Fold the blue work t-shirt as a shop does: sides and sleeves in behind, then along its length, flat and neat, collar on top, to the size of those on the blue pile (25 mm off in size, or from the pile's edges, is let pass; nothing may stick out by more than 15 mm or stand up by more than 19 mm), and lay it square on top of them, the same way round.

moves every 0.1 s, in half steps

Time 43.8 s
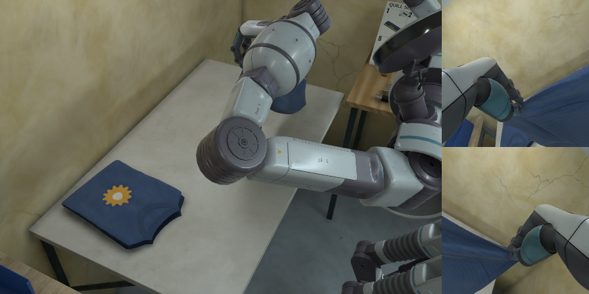C541 R586665670473595514415469543000t520549653i530558654m506563653e710694643 L520665536473595514585530457000t522458654i531438655m505439654e505647416

R509476495 L508476494
L504490498
R500496500
L500500500502500501500
hold
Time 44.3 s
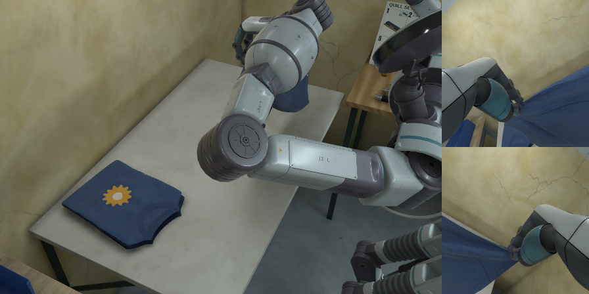C541 R586663670473595514415470543000t520549653i530558654m506563653e710693643 L521663535473595514585531457000t522458654i531438655m505439654e506645416

hold
hold
hold
hold
hold
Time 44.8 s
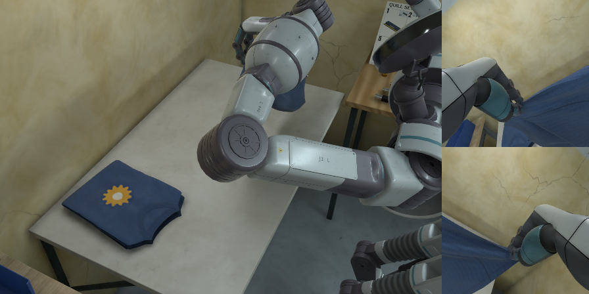C541 R587663670473595514415470543000t520549653i530558654m506563653e710693643 L521663535473595514585531457000t522458654i531438655m505439654e506645415

hold
B498500500
B491500500
B479500500
B464500500
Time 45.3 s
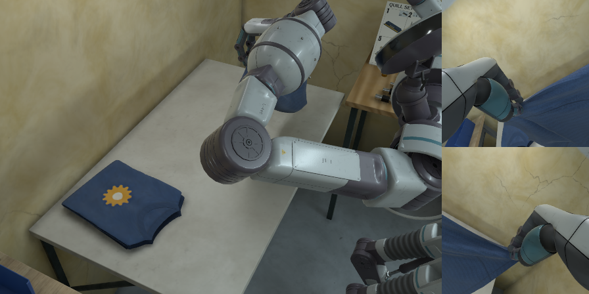C541 R589664668474595514415470544000t520549653i530558654m506563653e713693641 L524664534473595514585530457000t522458654i531438655m505439654e509645414

B451500500
B441500501
B435500501
B432500501
B433500500
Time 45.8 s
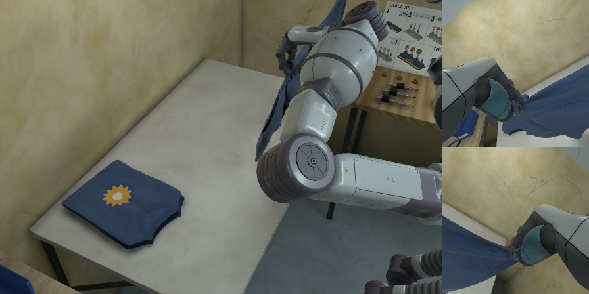C541 R618663654473595514415470543000t520549653i530558654m506563653e739693629 L553663519472595514585531457000t522458654i531438655m505439654e535645401

B436500500
B443500500
B452500501
B464500501
R492504504500500500500 B478500500
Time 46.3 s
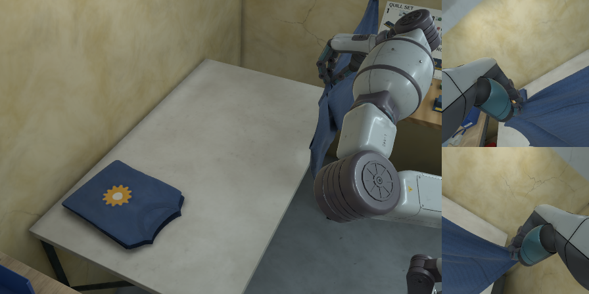C541 R641662642472595514415469543000t520549653i530558653m506563653e763693617 L576662507472595514585532457000t522458654i531438655m506439654e559645389

hold
hold
hold
hold
hold
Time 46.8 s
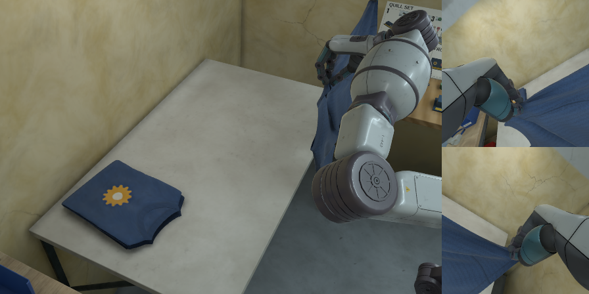C541 R640663643473595514415469543000t520549653i530558654m506563653e764693616 L575663508473595514585531457000t522458654i531438655m506439654e561645388

hold
hold
hold
hold
hold
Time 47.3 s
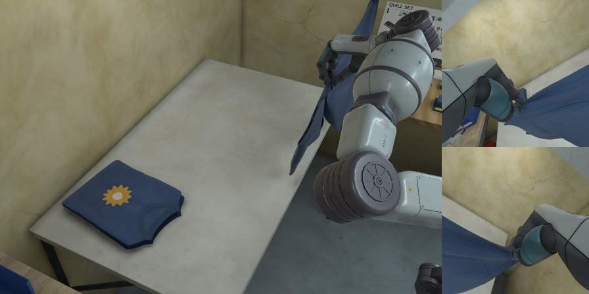C541 R641663643473595514415469543000t520549653i530558654m506563653e765693616 L575663508473595514585531457000t522458654i531438655m506439654e561645388

hold
hold
hold
hold
hold
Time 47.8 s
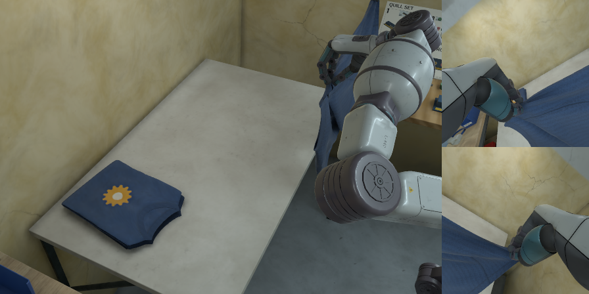C541 R641663643473595514415469543000t520549653i530558654m506563653e765693616 L575663508472595514585531457000t522458654i531438655m506439654e561645388

hold
hold
hold
hold
L500500500
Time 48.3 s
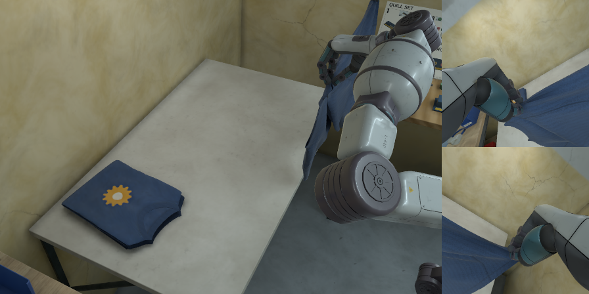C541 R641663643473595514415469543000t520549653i530558654m506563653e765693616 L575663508472595514585531457000t522458654i531438655m506439654e561645388

hold
hold
hold
hold
hold
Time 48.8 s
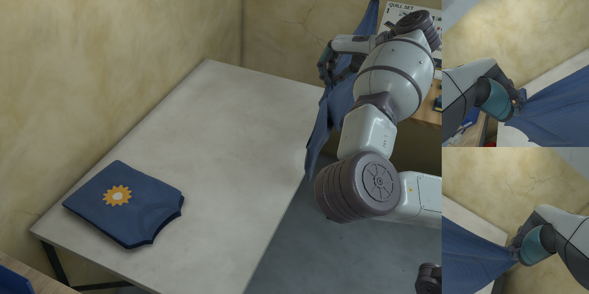C541 R641663643473595514415469543000t520549653i530558654m506563653e765693616 L575663508472595514585531457000t522458654i531438655m506439654e561645388

hold
hold
hold
hold
hold
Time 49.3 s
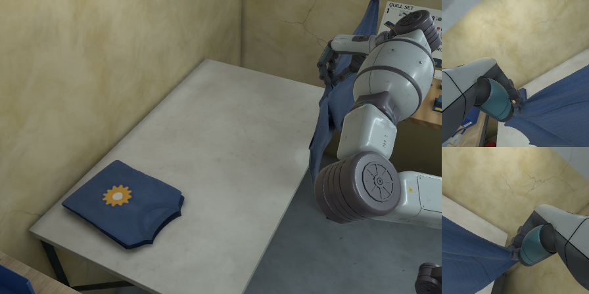C541 R641663643473595514415469543000t520549653i530558654m506563653e765693616 L575663508472595514585531457000t522458654i531438655m506439654e561645388

hold
hold
hold
hold
hold
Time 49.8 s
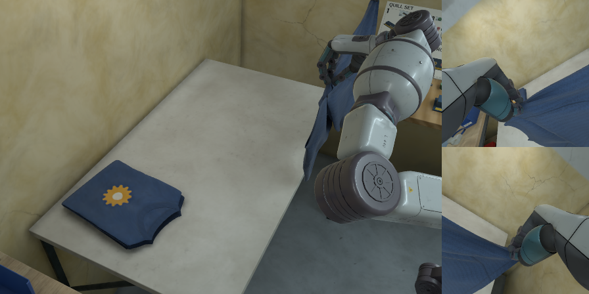C541 R641663643473595514415469543000t520549653i530558654m506563653e765693616 L575663508472595514585531457000t522458654i531438655m506439654e561645388

hold
hold
hold
hold
hold
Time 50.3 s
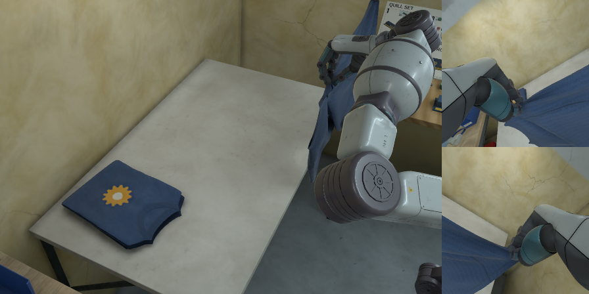C541 R641663643473595514415469543000t520549653i530558654m506563653e765693616 L575663508472595514585531457000t522458654i531438655m506439654e561645388

hold
hold
hold
hold
hold
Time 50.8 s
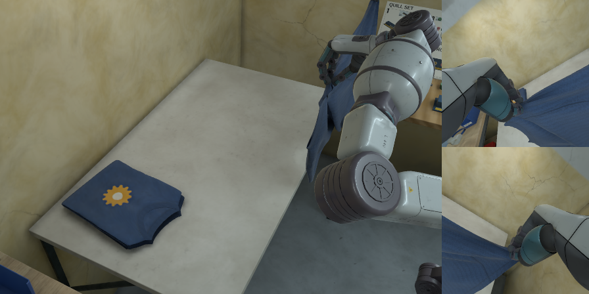C541 R641663643473595514415469543000t520549653i530558654m506563653e765693616 L575663508472595514585531457000t522458654i531438655m506439654e561645388

hold
hold
hold
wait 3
R500508500 L500508500
R500516500 L500516500
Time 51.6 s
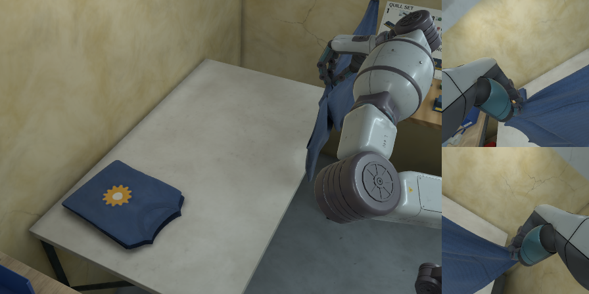C541 R641663643473595514415469543000t520549653i530558654m506563653e765694616 L576663508472595514585531457000t522458654i531438655m506439654e561645388

R500530500498500499500 L500530500498500499500
R500538500 L499538502
R499550502498500496500 L497548500498500496500
R499556502498500496500 L499554502498500496500
R499558502498500496500 L498558499498500496500e493524496
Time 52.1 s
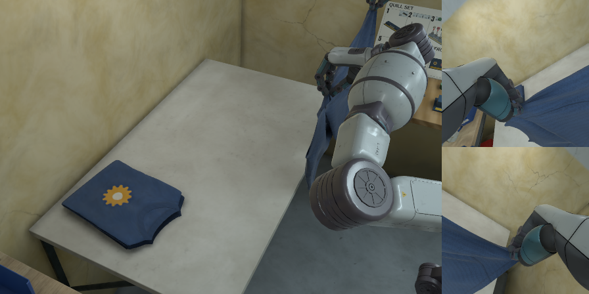C541 R641673643475596513415471544000t520549653i530558654m506563653e766700615 L575673508475596513586529457000t522458654i531438655m506439654e559651388

R500558500498500496500 L500560500498500496500e493522496
R500556500498500496500 L500558500
R500558500498500496500 L499556502498500496500
R499560502498500496500 L497558500
R499558502498500496500 L497558500497500497500
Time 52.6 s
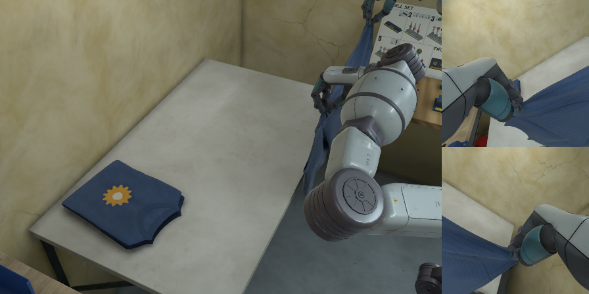C541 R641688643478597512414475544000t520549653i530558654m506563653e767709613 L575688508477597512586526457000t522458654i531438655m506439654e557658388

R500554500498500496500 L499556502498500496500e493526499
R500554500 L499554502498500496500e493524496
R500554500498500496500 L497554500498500496500e493528496
R499552502 L497552500497500497500e491528498
R499554502498500496500 L497554500498500496500e493530499
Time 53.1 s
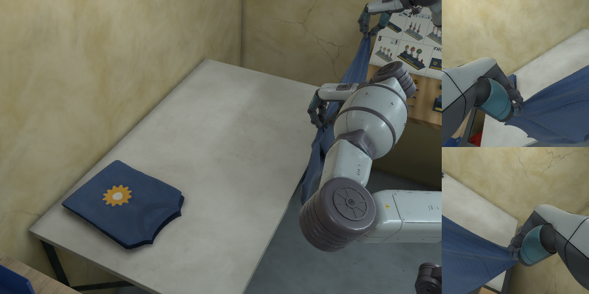C541 R641702643481598510413478544000t520549653i530558654m506563653e769716611 L575702508480598510587522456000t522458654i531438655m506439654e555665388

R499554502498500496500 L497554503498500496500e493528502
R497552500 L496552502498500496500e494526498
R498552499497500497500 L497554500
R499550502497500497500 L497550500497500497500
R499548502498500496500e509510492 L497548500
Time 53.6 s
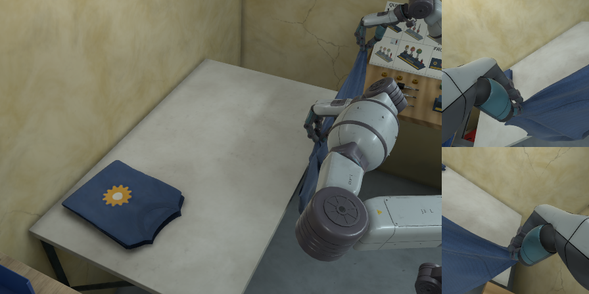C541 R641715643483598508413481545000t520549653i530558654m506563653e771722608 L574715509483598508588519456000t522458654i531438655m506439654e553672389

R497552503498500496500e509510492 L495550503498500496500
R496552502e506510492 L492550504
R491550505500500497500 L488552505498500496500
R486550507500500497500 L484550507
R481548510498500496500 L481550510498500496500e497524500
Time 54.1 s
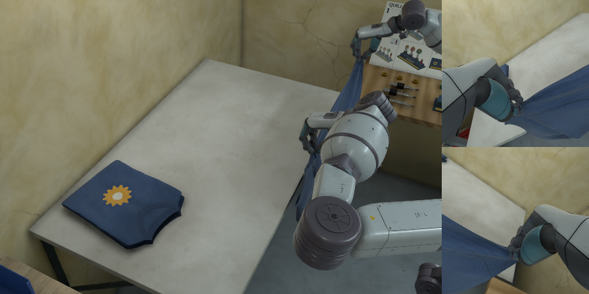C541 R639727643486599507412484545000t520549653i530558654m506563653e772724607 L572727509486599507588516455000t522458654i531438655m506439654e552680389

R477550512 L476550513e497520497
R474548515498500499500 L472548515500500497500
R472548515498500499500 L469548515500500497500
R467544517500500497500 L466546516500500497500
R465544517500500497500 L465546517497502497500
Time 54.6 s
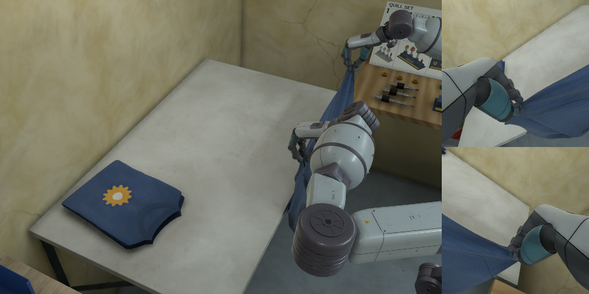C541 R632740647489599506412488545000t520549653i530558654m506563653e770718610 L565740514489599506589513455000t522458654i531438655m506439654e552686390

R463544519500500497500 L465546517
R463544519498500499500 L463544519500500497500e499520507
R463542519498500499500 L463542519e499518507
R465542517498500499500 L463538519500500497500
R466540519500500497500 L465540517
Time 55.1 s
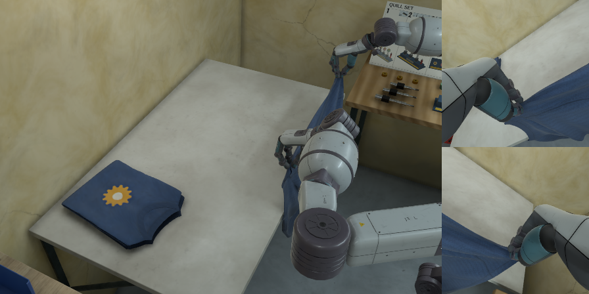C541 R623752652492600504411491545000t520549653i530558654m506563653e764701616 L556752518491600504589510455000t522458654i531438655m506440654e551691392

R466536519500500497500 L463536519500500497500
R466534519498500499500 L463536519500500497500
R465534520498500499500 L463534519500500497500
R463536519497500497500 L463534519500500497500e498508514
R462534520 L462532520500500497500e498508514
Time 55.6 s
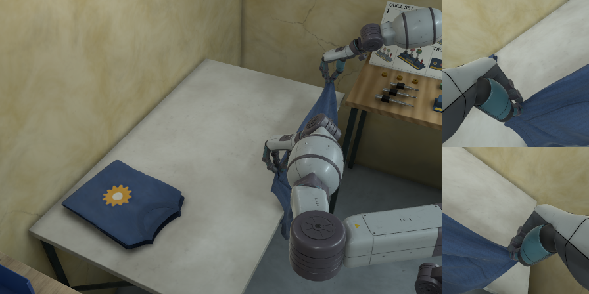C541 R615761657494600503411494545000t520549653i530558654m506563653e748673620 L547761523494600503589507455000t522458654i531438655m506440654e551696395

R462534520500500497500 L461532522498500499500e499512517
R461532522500500497500 L461532522498500499500e499516517
R458530522 L458532522500500497500e499512520
R458530522498500499500 L456532521500500497500
R457528524498500499500 L457526524500500497500
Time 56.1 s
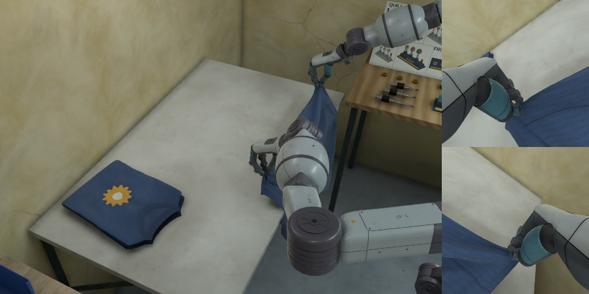C541 R605769662497600502411496545000t520549653i530558654m506563653e729663622 L537769528497600501589504455000t522458654i531438655m506440653e551699400

R457528524500500497500 L457526524
R457526526500500497500 L454526524500500497500
R455524525500500497500 L454526524
R459522523 L458522522498500499500e499506526
R465520520498500499500 L463518519498500499500e499502523
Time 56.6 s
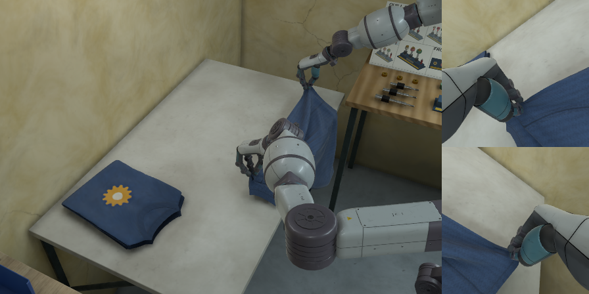C541 R594775668500600500411499545000t520549653i530558654m506563653e711664623 L526776534499600500589501455000t522458654i531438655m506440653e550703406

R474512515 L474512515e500500516
R481508510 L481508510
R491502505 L491502505
hold
hold
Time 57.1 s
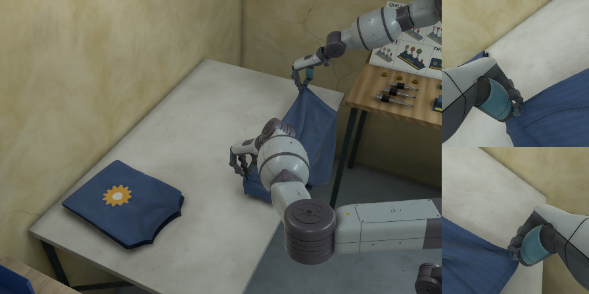C541 R590778670500600499411500545000t520549653i530558653m506563653e706666623 L522777537500600500589500455000t522458654i531438655m506440653e550703409

hold
hold
hold
hold
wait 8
B501500500
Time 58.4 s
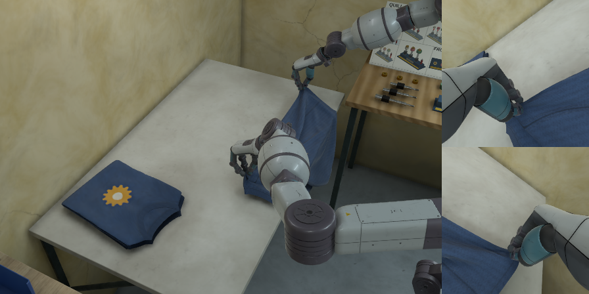C541 R590777670500600500411500545000t520549653i530558653m506563653e706666623 L522777537500600500589500455000t522458654i531438655m506440653e550703409

B507500500
B520500500
B535500499
B548500499
R488512505500500497500 B558500499
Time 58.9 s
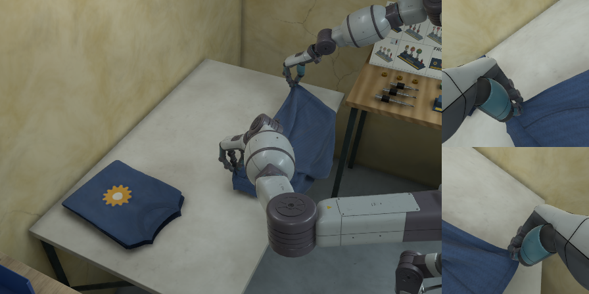C541 R578777676499600500411499545000t520549653i530558653m506563653e696666628 L510777543499600500589501455000t522458654i531438655m506440653e540703415

R492506504 B565500500
B568500499
B566500499
L500500500 B560500499
B550500500
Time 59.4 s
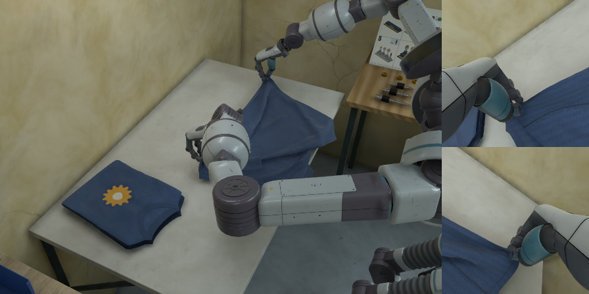C541 R549778691500600500411500546000t520549653i530558654m506563653e667666643 L480778558500600500589500454000t522458654i531438655m506440653e511703429

B539500500
B525500500
hold
hold
hold
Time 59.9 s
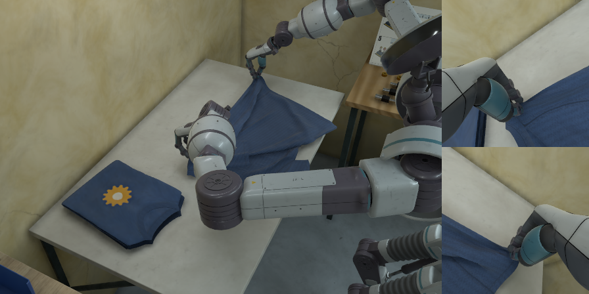C541 R541778695500600500411500546000t520549653i530558654m506563653e657666648 L473778562500600500589500454000t522458654i531438655m506440653e500703435

R504496498
hold
hold
hold
hold
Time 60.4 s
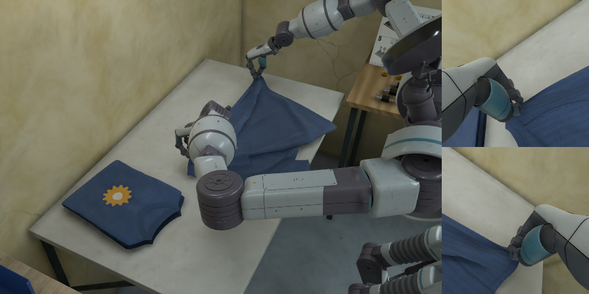C541 R541778695500600500411500546000t520549653i530558654m506563653e657666648 L472778562500600500589500454000t522458654i531438655m506440653e501703434

hold
hold
hold
hold
hold
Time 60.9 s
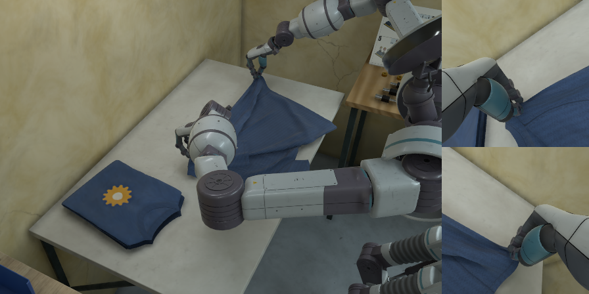C541 R541778695500600500411500546000t520549653i530558654m506563653e657666648 L473778562500600500589500454000t522458654i531438655m506440653e501703434

hold
hold
hold
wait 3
R496502502 L497502500
R492508504 L493508502
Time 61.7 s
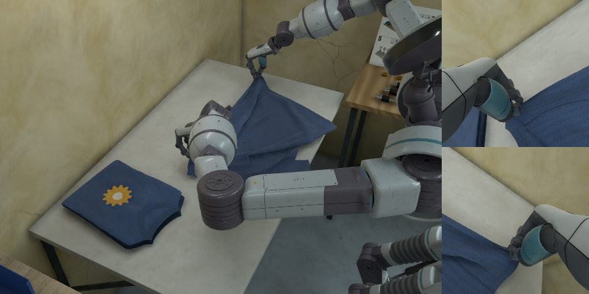C541 R541778695500600500411500546000t520549653i530558654m506563653e657666648 L472778562500600500589500454000t522458654i531438655m506440653e501703434

R488514505 L488514505
R484518507 L484520510
R478522510 L480522512
R476526513 L477526512
R474528515 L474526509
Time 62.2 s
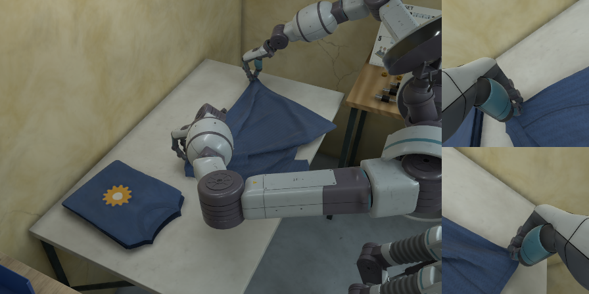C541 R536783697500600500411500546000t520549653i530558654m506563653e651670648 L468783564500600500589500454000t522458654i531438655m506440653e501706437

R476528513 L475526511
R478524510 L478524510
R481520510 L482522509e501506514
R485514508 L486516507
R488510505 L489508504
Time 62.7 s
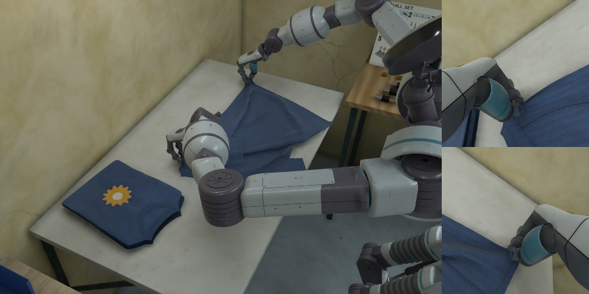C541 R531788700500600500411500546000t520549653i530558654m506563653e644676648 L463788567500600500589500454000t522458654i531438655m506440653e501708441

L496506502
hold
L500500500
hold
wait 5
Rt504526490i498487494m500495497 Lt502471489i497517493m501506497
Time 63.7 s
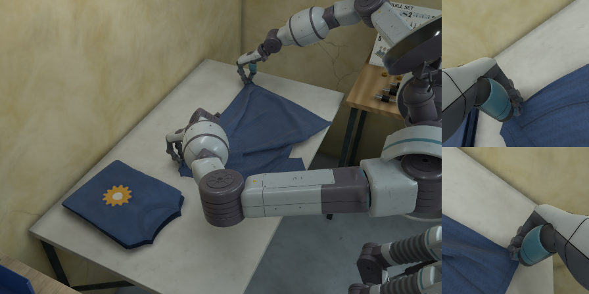C541 R531789700500600500411500546000t520549653i530559654m506563653e643676647 L463789567500600500589500454000t522458654i531438655m506440653e501709441

Rt502508496i500505501m500506500 Lt501487495i498501498m500493500
R500502500t501487501i501518502m500517501 Lt500505499i500484501m500479502
Rt503483500i501521501m501514500 Lt501513500i503478500m500482500
Rt503479502i501522500m500516501 Lt500516501i502478500m501484500
Rt501489500 Lt500510501i500487499m500490500
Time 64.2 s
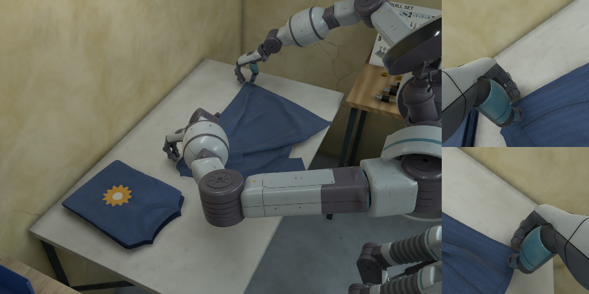C541 R531789700500600500411500546030t522532653i529582655m506582654e643676647 L463789567500600500589500454032t521469653i530415655m506418654e501709441

Ri501506500 Lt500503500i500496500m500494501
Li500501500
Rm500501500
Li500501500
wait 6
R500488500 L500490500
R500476500 L500478500
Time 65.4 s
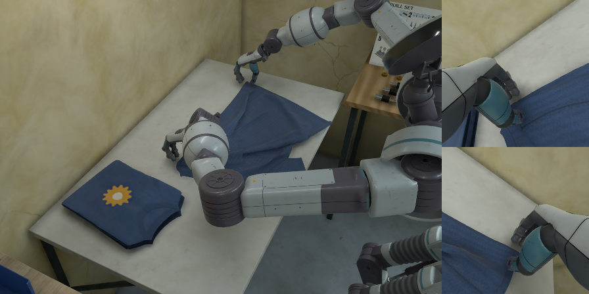C541 R531788700500600500411500546036t522530653i530586655m506586655e644676647 L463788567500600500589500454035t522470653i530414655m506414655e501709441

R500458500 L503460500
R503450500 L506450500
R504450498 L507448501e497470495
R505460497 L508456499e497472495
R508476494500496500500 L519472503498502499500e498482496
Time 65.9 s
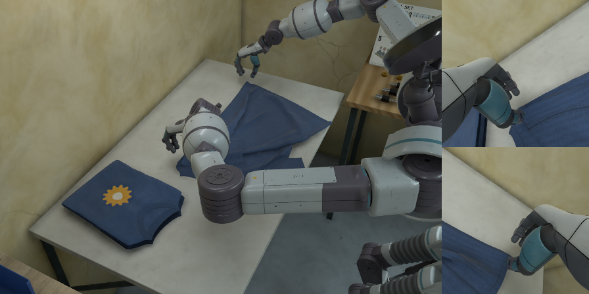C541 R531777700500600500411500546036t522530653i530586655m506586655e648671647 L464777567499600500589501454035t522470653i530414655m506414655e501703440

R512488492500494500500 L530488504500504497500e498492499
R516496487500494500500 L543492508500504500500
R518496484498494499500 L555492507500504500500
R524496481500494500500 L567492507500504500500
R528496479500494500500 L573494509500506500500
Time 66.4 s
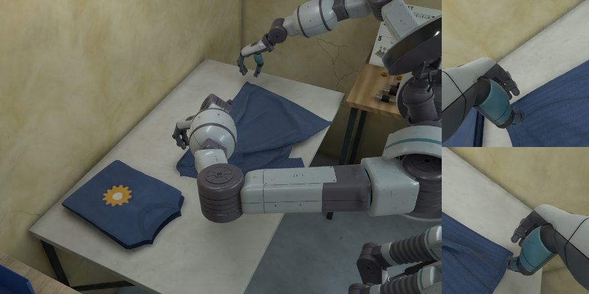C541 R536776696500600500409500541036t522530653i530586655m506586655e654670648 L475775568500600500587500451035t521470653i530414655m506414655e501702439

R529498478500494500500 L580498510e501498508
R526498478498494499500 L580498510498504499500e500492513
R526500478498492499500 L577498507498504499500
R525502479500492500500 L573500506498506499500
R524502481500494500500 L567502504
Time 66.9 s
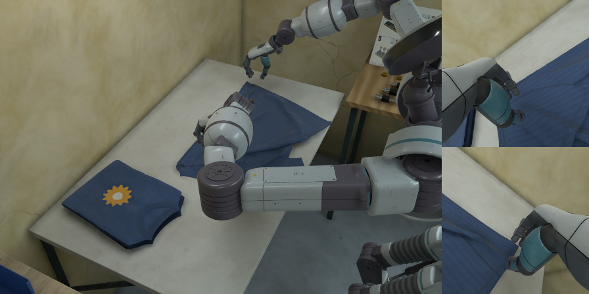C541 R543775691500600500407500536036t522530653i530586655m506586655e663669649 L495774570500600500585500448035t521470653i530414655m506414655e501702441

R521504481500494500500 L564506502500504500500e501504508
R520514485498494499500 L558518499501504498500e502510510
R518526484498492499500 L555528499498504499500e502514507
R516530487500492500500 L548534499498504499500e502518507
R513528490499494502500 L541534498
